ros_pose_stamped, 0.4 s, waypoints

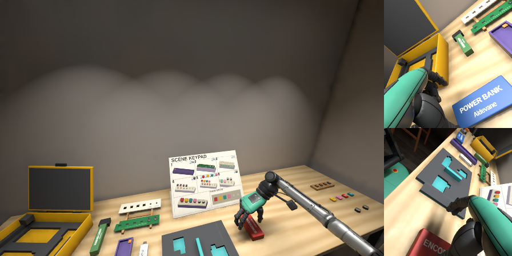R 463 -383 868, 0 -1 -100, 4 100 -1, 88, tips 15 -5 124, 23 98 125, 7 99 125, -10 40 66, -21 39 60. L 390 329 879, 1 1 -100, -99 -10 -1, 61, tips 15 5 124, 15 -98 126, 6 -44 74, -10 -40 66, -22 -39 59. Base. Camera 114 -20 1423, 93 -25 -28, -25 -97 2
right_pose: {position: {x: 0.4627, y: -0.3831, z: 0.8684}, orientation: {x: 0.019, y: 1.000, z: -0.006, w: 0.001}}
right_gripper: {position: 0.0883}
right_thumb: {thumb_x: 0.0148, thumb_y: -0.0048, thumb_z: 0.1242}
right_index: {index_x: 0.0234, index_y: 0.0982, index_z: 0.1252}
right_middle: {middle_x: 0.0068, middle_y: 0.0987, middle_z: 0.1253}
right_ring: {ring_x: -0.0098, ring_y: 0.0402, ring_z: 0.0659}
right_little: {little_x: -0.0214, little_y: 0.0393, little_z: 0.0597}
left_pose: {position: {x: 0.3901, y: 0.3287, z: 0.8791}, orientation: {x: -0.742, y: 0.670, z: 0.001, w: 0.008}}
left_gripper: {position: 0.0605}
left_thumb: {thumb_x: 0.0152, thumb_y: 0.0046, thumb_z: 0.1244}
left_index: {index_x: 0.0150, index_y: -0.0982, index_z: 0.1256}
left_middle: {middle_x: 0.0060, middle_y: -0.0437, middle_z: 0.0742}
left_ring: {ring_x: -0.0100, ring_y: -0.0400, ring_z: 0.0660}
left_little: {little_x: -0.0218, little_y: -0.0392, little_z: 0.0593}
base: {forward: 0.0000, left: 0.0000, turn_left: 0.000}

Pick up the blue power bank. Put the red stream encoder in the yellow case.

right_pose: {position: {x: 0.4636, y: -0.3855, z: 0.8658}, orientation: {x: 0.019, y: 1.000, z: -0.005, w: 0.000}}
right_gripper: {position: 0.0882}
right_thumb: {thumb_x: 0.0149, thumb_y: -0.0046, thumb_z: 0.1243}
right_index: {index_x: 0.0242, index_y: 0.0981, index_z: 0.1259}
right_middle: {middle_x: 0.0068, middle_y: 0.0988, middle_z: 0.1253}
right_ring: {ring_x: -0.0098, ring_y: 0.0402, ring_z: 0.0651}
right_little: {little_x: -0.0210, little_y: 0.0393, little_z: 0.0591}
left_pose: {position: {x: 0.3918, y: 0.3258, z: 0.8795}, orientation: {x: -0.742, y: 0.670, z: 0.003, w: 0.009}}
left_gripper: {position: 0.0604}
left_thumb: {thumb_x: 0.0153, thumb_y: 0.0043, thumb_z: 0.1246}
left_index: {index_x: 0.0150, index_y: -0.0983, index_z: 0.1256}
left_middle: {middle_x: 0.0060, middle_y: -0.0437, middle_z: 0.0745}
left_ring: {ring_x: -0.0100, ring_y: -0.0402, ring_z: 0.0657}
left_little: {little_x: -0.0214, little_y: -0.0393, little_z: 0.0589}
base: {forward: 0.0259, left: -0.0296, turn_left: 0.003}
